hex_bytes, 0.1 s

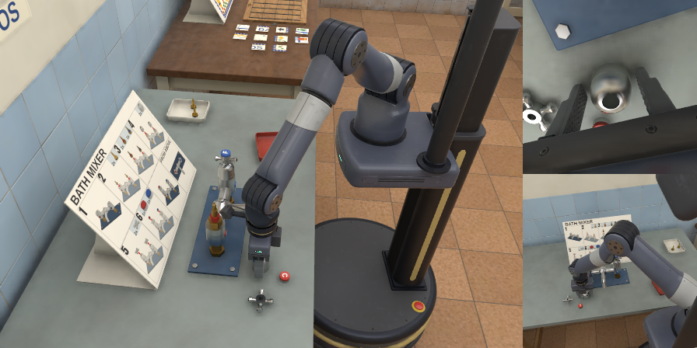R 17 894 695, 0 100 0, 10 0 100, 58. Base. Camera 1732, 1 66 75, 100 -2 0

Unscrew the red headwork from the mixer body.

800800800800800800797800800800
